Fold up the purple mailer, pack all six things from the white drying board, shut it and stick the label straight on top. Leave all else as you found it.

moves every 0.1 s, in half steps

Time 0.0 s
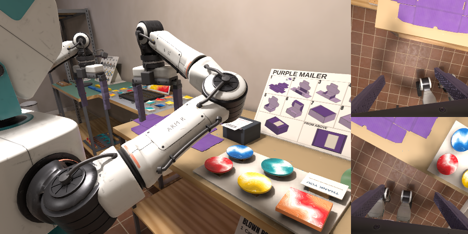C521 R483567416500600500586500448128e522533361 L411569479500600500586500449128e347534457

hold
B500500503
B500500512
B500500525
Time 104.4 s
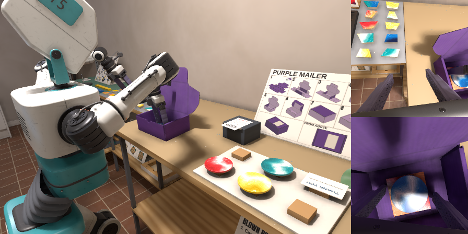C521 R476611514513599506539500408120e488528440 L435578561547586522567482428084e330535546

hold
R500492500
R500456500
R500418500
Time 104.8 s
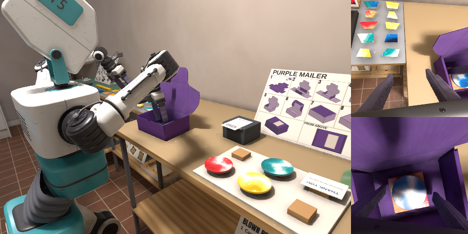C521 R476604514513599506539500408120e488526439 L435578561547586522567482428084e330535546

R503402497e488460486
R510406488e492460479
R536436459e519468453
R563470427e547478425
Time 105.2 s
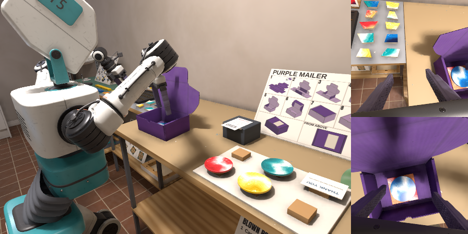C521 R482588507513599506539500408120e488518432 L435578561547586522567482428084e330535546

R576490413e557488411
R577496409e552496407
R575498408e546500406
R572498405e539504403
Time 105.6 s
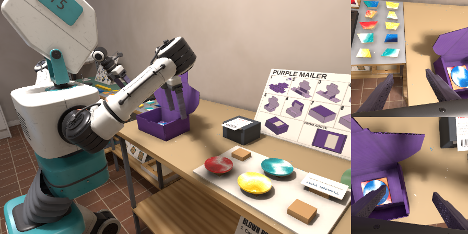C521 R499586487513599506539501408120e500516411 L435577561547586522567482428084e330535546

R565500399497502501500e531508401
R558502397e526514397
R551500392498504499500e518516395
R546500389498506499500e511520392
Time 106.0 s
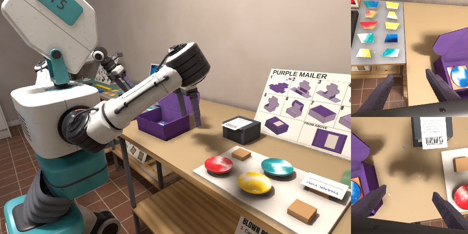C521 R511586463513599506537501407120e506519387 L435577561547586522567482428084e330535546

R543502390e504528394
R543502390498504499500e499536397
R544502388498506499500e492542399
R544502388497506501500e486548403
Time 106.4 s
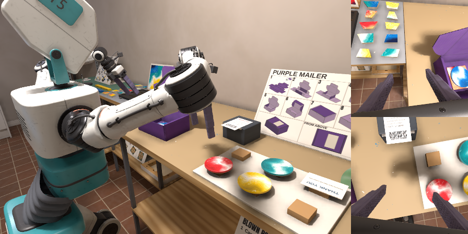C521 R519587442513599506534501406120e506527363 L435577561547586522567482428084e330535546

R543504390497504501500e482556410
R544510394498504499500e478558422
R535536417496504499500
R522558444
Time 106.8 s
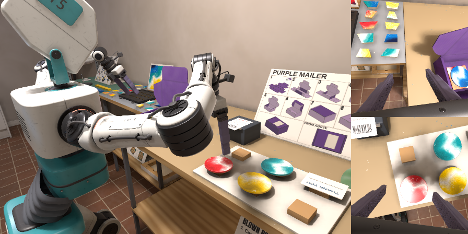C521 R528593418513599505532501405120e501541345 L435577561547586522567482428084e330535546

R510542474498502499500
hold
R500500500
hold
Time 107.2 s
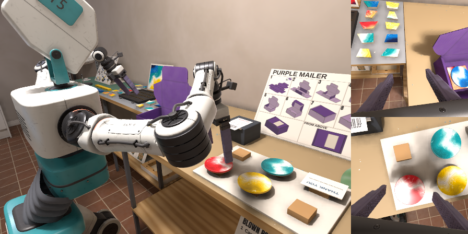C521 R529596416513599505531501405120e500545342 L435578561547586522567482428084e330535546

R501506498
R503530499
R502556501
R502558501
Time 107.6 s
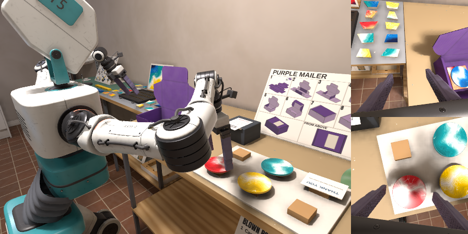C521 R529605416513599504531500405120e500547342 L435578561547586522567482428084e330535546

R502542501
R500522500
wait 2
R500500500
R500500500500500500460
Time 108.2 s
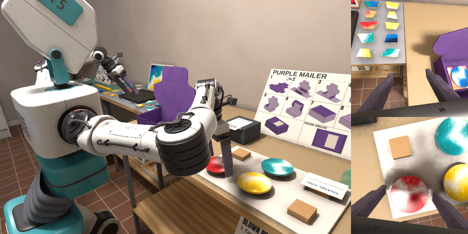C521 R529609416513599505531500405120e500549341 L435578561547586522567482428084e330535546

R500500500500500500460
R500500500500500500460
hold
R500500500500500500460
R500500500500500500460
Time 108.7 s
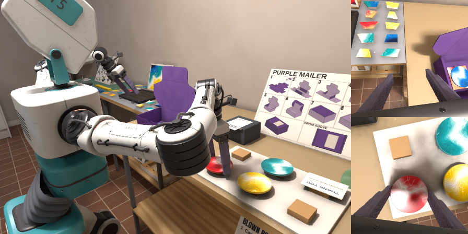C521 R529609416513599505531500405093e500549341 L435578561547586522567482428084e330535546

R499492502500500500490
R499456502500500500490
R498418508500500500490
R489414536500498500500
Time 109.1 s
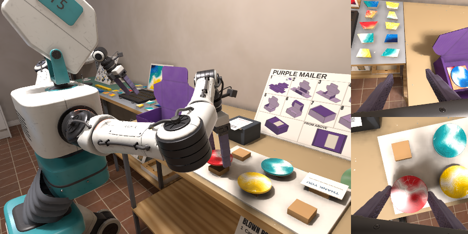C521 R529599417513599505531501405093e500546342 L435577561547586522567482428084e330535546

R476434570
R466460596498496499500e524428577
R461480609500494500500e520430590
R460488613e518442598
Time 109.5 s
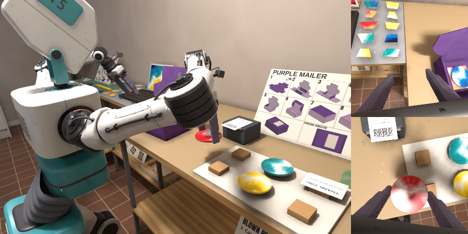C521 R522589436513599504534499406093e506531359 L435578561547586522567482428084e330535546

R458492615502496501500e512452602
R458492615502494501500e505460604
R458490615502494501500e498468606
R456490614e492474606
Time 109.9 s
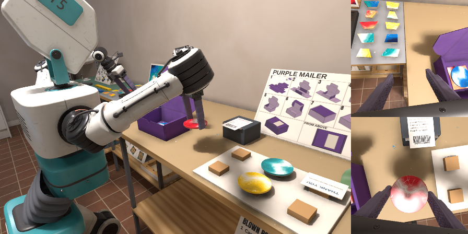C521 R513587462513599504537499407093e507521384 L435578561547586522567482428084e330535546

R451492610503496499500e485480607
R443494608e476484604
R436494604e468488601
R427496599e463492597
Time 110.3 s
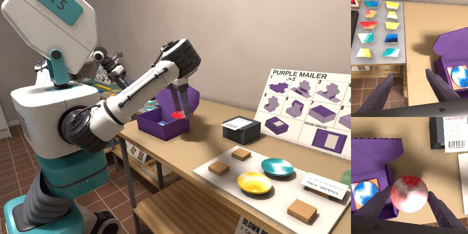C521 R500586485513599504539499408093e502517408 L435578561547586522567482428084e330535546

R423496593e456494593
R421498592502498501500e448498591
R424502589e445506588
R437526574e454518574
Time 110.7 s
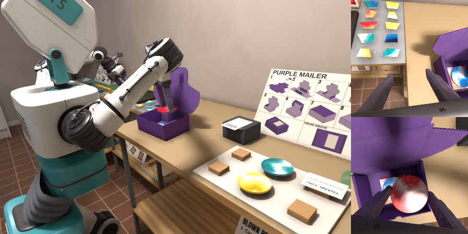C521 R483585506513599504539499408093e490517429 L435577561547586522567482428084e330534546

R453554556e470528556
R476580530e494534534
R493592510e512538516
R502582501e515532507
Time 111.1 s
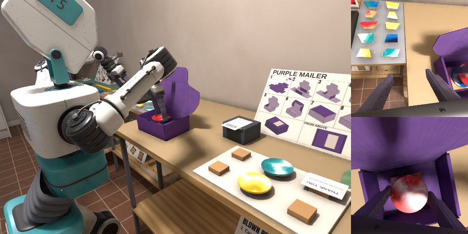C521 R476601514513599505539499408093e487525439 L435577561547586522567482428084e330535546

R503558499
R501530498
hold
hold
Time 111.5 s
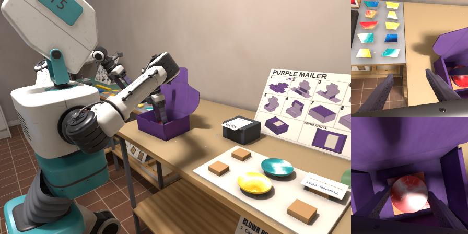C521 R476609514513599505539500408093e488528439 L435578561547586522567482428084e330535546

hold
R500500500500500500527
hold
hold
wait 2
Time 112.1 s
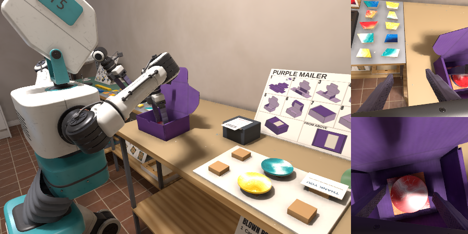C521 R476609514513599505539500408120e488528439 L435578561547586522567482428084e330535546

hold
R500476500
R502434501
R506406495e491460482
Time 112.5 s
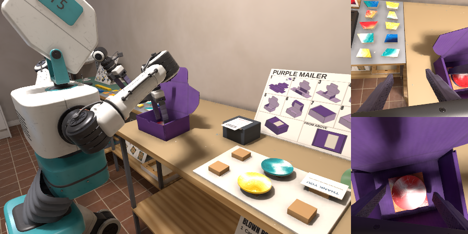C521 R476605514513599505539500408120e488525438 L435578561547586522567482428084e330535546

R513402485e493456475
R530426463e513464458
R556464434e543478430
R576490413e557488411
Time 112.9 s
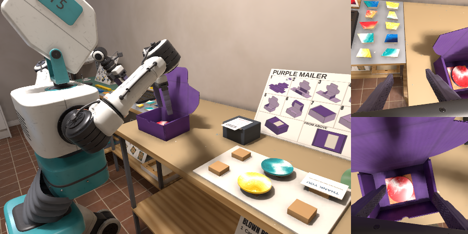C521 R484587505513599506539500408120e492518428 L435578561547586522567482428084e330535546

R581496408e555496404
R579498408e547502404
R579500408e540508406
R581500408498502499500e533512408
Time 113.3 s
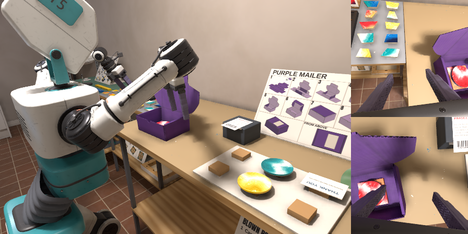C521 R501586485513599506539501408120e503518406 L435578561547586522567482428084e330535546

R583500411e526514410
R583500411498504499500e521518412
R583502411e516522417
R584502413498504499500e510526421
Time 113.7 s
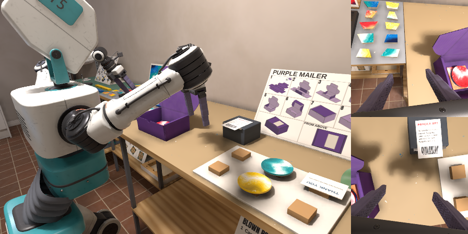C521 R520587465513599506538501407120e507522386 L435577561547586522567482428084e330535546

R584500413e506526427
R584500411498504499500e503526432
R584502411e499526437
R584502411498504499500e497526444
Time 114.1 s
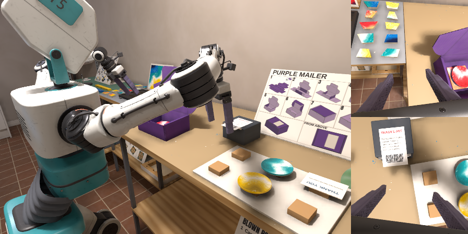C521 R538587445513599505535500406120e508528370 L435577561547586522567482428084e330535546

R584500413e496526453
R584502413498504499500e496522461
R582504413e496522467
R584502413499504497500e496520474
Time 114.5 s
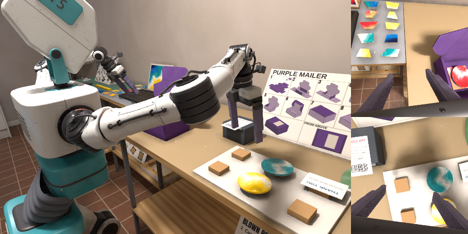C521 R557587425512599505533500406120e507534361 L435578561547586522567482428084e330535546

R584502413e495512482
R572520424
R552550447500502500500
R530554470
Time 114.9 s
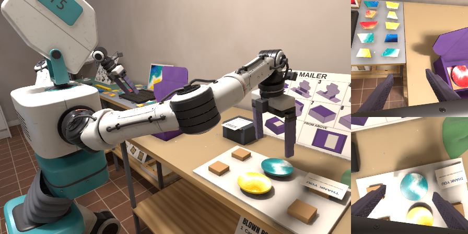C521 R571591410512599505532501405120e507538358 L435578561547586522567482428084e330535546

R514526488499502497500
hold
R499498502
hold
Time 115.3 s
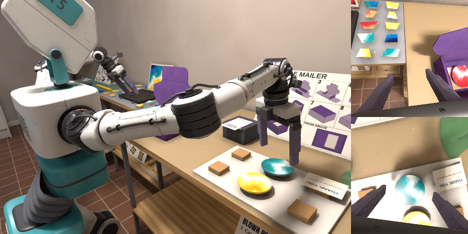C521 R574596407513599504531500405120e507539357 L435578561547586522567482428084e330535546

hold
R502530501
R504560499
R505562497
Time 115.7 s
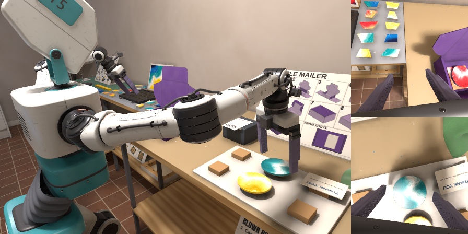C521 R574605407513599504531500405120e508542357 L435578561547586522567482428084e330535546

R502544501
R499522502
R500506500
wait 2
R500500500500500500460
R500500500500500500460
R500500500500500500460
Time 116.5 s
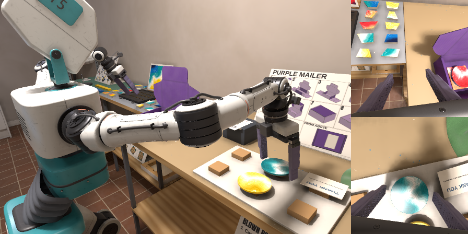C521 R574609407513599504531500405120e508544356 L435578561547586522567482428084e330535546

hold
hold
R500500500500500500460
R500500500500500500490
R500500500500500500490
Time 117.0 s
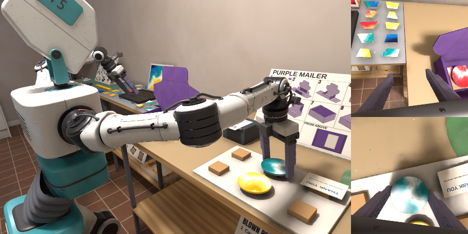C521 R574609407513599504531500405094e508544356 L435578561547586522567482428084e330535546

R500492500500500500490
R497456501e497480503
R494418506e496470507
R471414531500498500500e496466511
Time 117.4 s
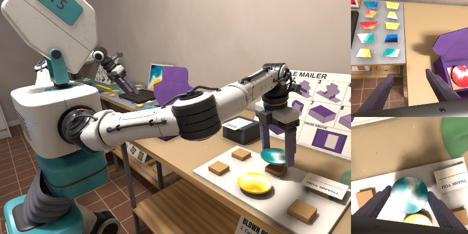C521 R574599408513599504531500405094e507540357 L435577561547586522567482428084e330535546

R447436557
R429462574500498500500
R419482586500496500500
R414492588e502478526
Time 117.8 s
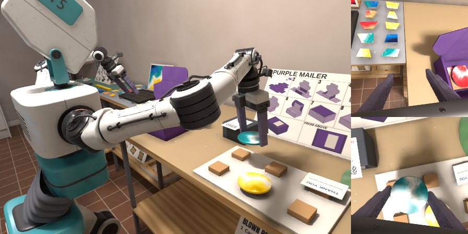C521 R557590426514599504533499406094e507535360 L435578561547586522567482428084e330535546

R413494590501496503500e504474535
R413494590501496503500e506476542
R414494588e505474550
R416492589501496503500e503470558
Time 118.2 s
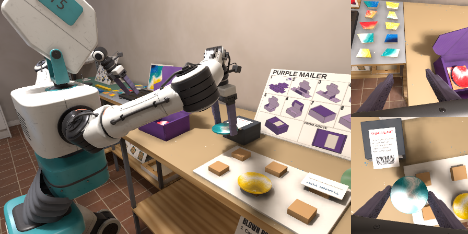C521 R538588445513599504535499406094e508529369 L435578561547586522567482428084e330535546

R415492591e500470565
R413494590502496501500e497470570
R414494588e493472575
R416492589502496501500e489474581
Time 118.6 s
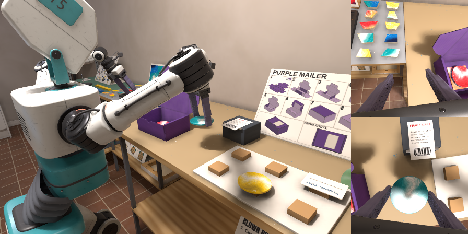C521 R519587465513599505537500407094e508522385 L435578561547586522567482428084e330535546

R416494589e483476587
R417494591e478480591
R417494591500498500500e473484594
R419496592e466486596
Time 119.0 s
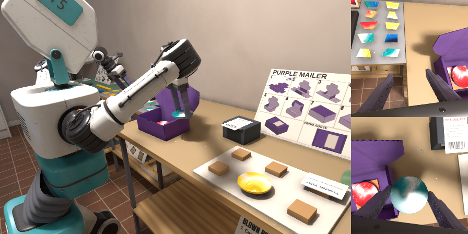C521 R500585486513599504539499408094e503518405 L435577561547586522567482428084e330535546

R419498592502498501500e458490594
R420496594e452498592
R421500592e446504592
R428518582e446512584
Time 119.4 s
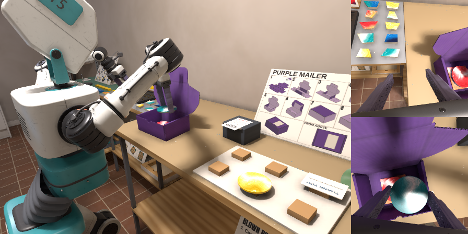C521 R483586506513599505539499408094e492517427 L435578561547586522567482428084e330534546

R440540569e458524568
R467570540e484532543 L500500500
R491590514e509536518
R502582501e515532507
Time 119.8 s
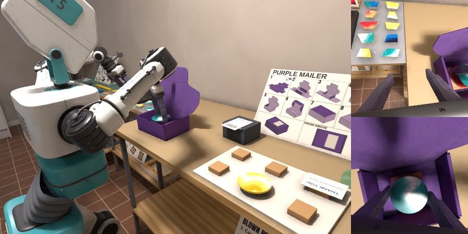C521 R476602514513599505539500408094e487524438 L435578561547586522567482428084e330535546

R503558499e511524506
R501530498e505512504
hold
hold
hold
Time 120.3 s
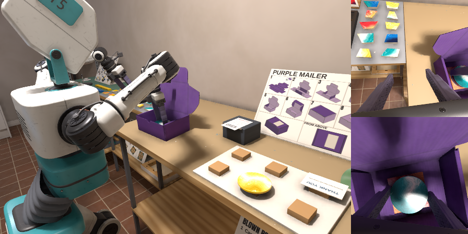C521 R476608513513599506539500408094e488527439 L435578561547586522567482428084e330535546

R500500500500500500526
hold
hold
hold
hold
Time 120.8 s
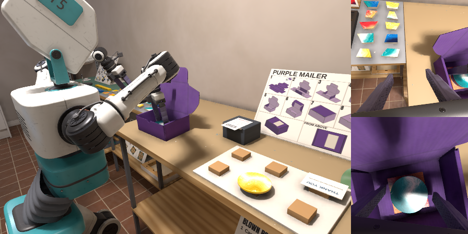C521 R476608514513599506539500408120e488527439 L435578561547586522567482428084e330535546

hold
R500476500
R500434500
R506408494
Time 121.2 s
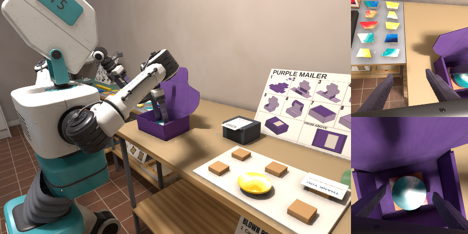C521 R476601514513599506539500408120e488524438 L435578561547586522567482428084e330535546

R519410479e499458470
R540436454
R563470427
R576492413e555490410
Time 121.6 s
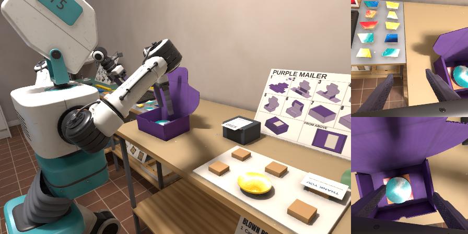C521 R485587504513599506539500408120e493518426 L435578561547586522567482428084e330535546

R579498409e550494407
R576498406e545502405
R572500403e539508403
R569500400498502499500e531510401
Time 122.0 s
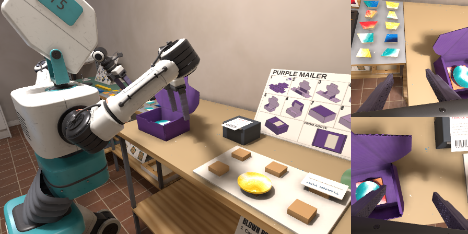C521 R502586483513599506539501408120e503518404 L435578561547586522567482428084e330535546

R564500396498504499500e524514398
R558500395e517520398
R556500394497502501500e511524399
R554502393497504501500e505528399
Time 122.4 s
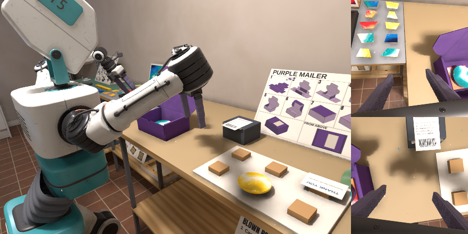C521 R513586462513599506538501407120e507522380 L435578561547586522567482428084e330535546

R554502393498504499500e498534401
R555502392498504499500e492540405
R555500392e486542412
R555500392498504499500
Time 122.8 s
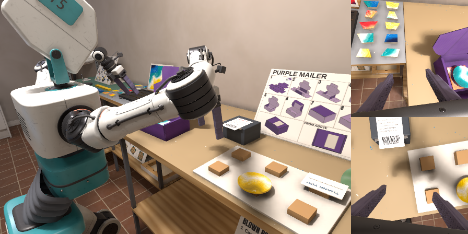C521 R525587438513599506535501407120e505531358 L435578561547586522567482428084e330535546

R555500392
R557502392498504499500
R557500392
R557502392496504499500
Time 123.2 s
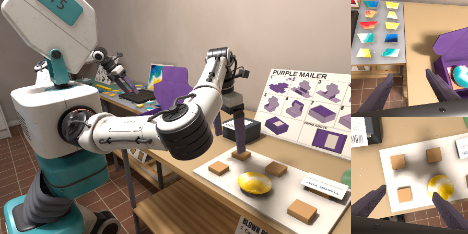C521 R539587411513599506533501406120e500544343 L435578561547586522567482428084e330535546

R557502392
R550520407498504499500
R536548434
R521552460
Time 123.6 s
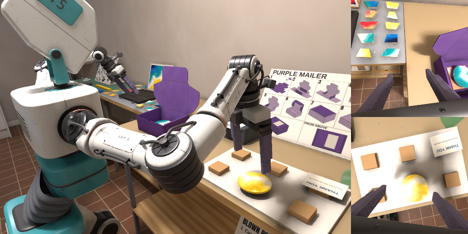C521 R549593392512599505531501405120e495554335 L435578561547586522567482428084e330535546

R509526484
hold
hold
hold
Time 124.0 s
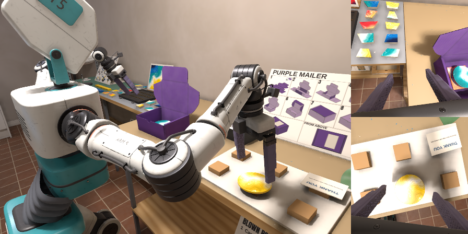C521 R550596390513599505531500405120e494555334 L435578561547586522567482428084e330535546

R504530501
R504560501
R503560499
R503544499
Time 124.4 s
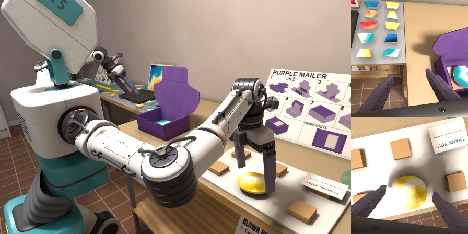C521 R550606390513599504531500405120e493557333 L435578561547586522567482428084e330535546

R500524500
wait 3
R500500500500500500460
R500500500500500500460
R500500500500500500460
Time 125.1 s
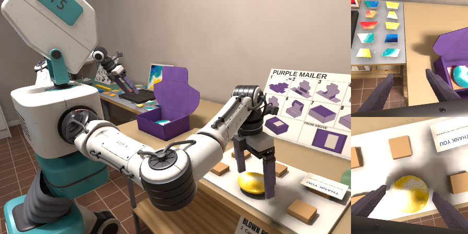C521 R550609390513599504531500405120e493558332 L435578561547586522567482428084e330535546

hold
hold
R500500500500500500460
R500500500500500500490
R500500500500500500490
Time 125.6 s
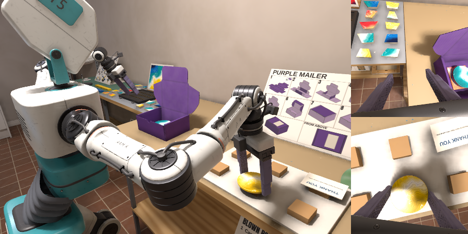C521 R550609390513599504531500405093e493558332 L435578561547586522567482428084e330535546

R500476500500500500490
R499432502
R491412522
R474424555e523456528
